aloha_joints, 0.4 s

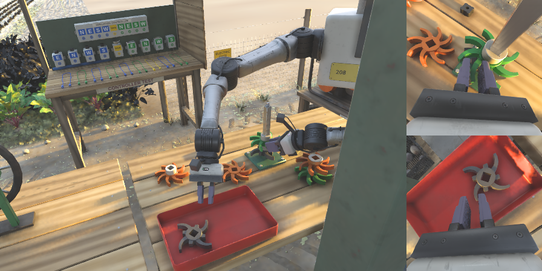R joints 82 39 -101 59 -87 32 0, 756 -331 894, 62 22 -75, 34 -94 0, 18. L joints 75 3 -102 88 111 -21 139, 414 -235 896, -17 -85 -50, -98 20 0, 18. Torso joints 312. Base. Camera 1286 -17 1491, -74 -43 -52, -46 88 -7
[1.305, 0.060, -1.784, 1.531, 1.932, -0.365, 2.431, 0.19, 1.429, 0.682, -1.769, 1.030, -1.523, 0.550, 0.008, 0.19, 0.312, 0.000, 0.000, 0.000]

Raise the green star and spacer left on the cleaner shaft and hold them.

[1.306, 0.060, -1.785, 1.531, 1.932, -0.365, 2.431, 0.19, 1.442, 0.699, -1.776, 1.062, -1.539, 0.556, 0.033, 0.19, 0.312, 0.000, 0.000, 0.000]
